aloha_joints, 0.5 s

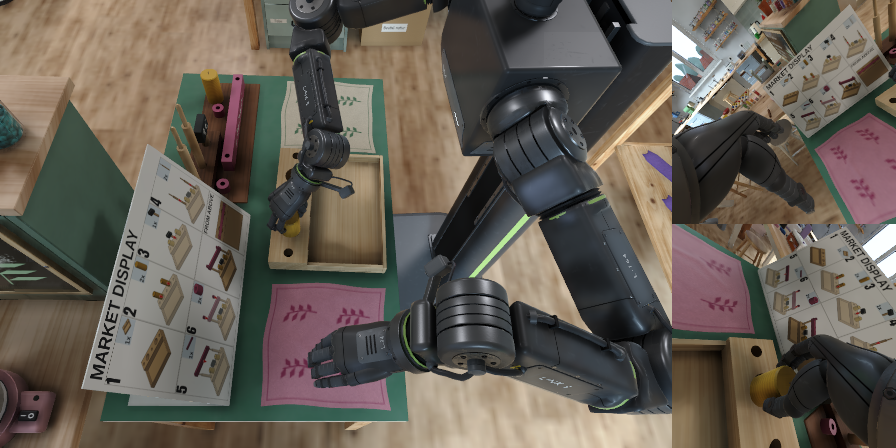R joints 74 6 -104 99 34 -67 69, 438 123 845, 5 -9 -99, 80 61 -1, 39, tips 13 11 105, 20 61 105, 5 63 105, -8 35 47, -18 34 43. L joints -56 65 83 127 85 -81 13, 344 453 1085, 0 0 -100, -100 0 0, 81, tips 13 10 103, 18 -89 104, 3 -90 105, -11 -90 102, -24 -88 86. Torso joints 729. Base. Camera 397 559 1644, -6 -47 -88, -100 6 4
[-0.983, 1.140, 1.445, 2.225, 1.481, -1.414, 0.229, 1.00, 0.013, 0.010, 0.103, 0.018, -0.089, 0.104, 0.003, -0.090, 0.105, -0.011, -0.090, 0.102, -0.024, -0.088, 0.086, 1.291, 0.107, -1.817, 1.726, 0.600, -1.161, 1.211, 0.48, 0.013, 0.011, 0.105, 0.020, 0.061, 0.105, 0.005, 0.063, 0.105, -0.008, 0.035, 0.047, -0.018, 0.034, 0.043, 0.729, 0.000, 0.000, 0.000]

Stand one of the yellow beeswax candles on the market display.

[-0.983, 1.141, 1.445, 2.226, 1.481, -1.415, 0.231, 1.00, 0.013, 0.010, 0.103, 0.018, -0.089, 0.104, 0.003, -0.090, 0.105, -0.011, -0.090, 0.102, -0.024, -0.088, 0.086, 1.356, 0.217, -1.768, 1.821, 0.675, -1.163, 1.156, 0.78, 0.013, -0.002, 0.105, 0.020, 0.077, 0.105, 0.005, 0.077, 0.105, -0.008, 0.034, 0.051, -0.017, 0.033, 0.047, 0.729, 0.000, 0.000, 0.000]
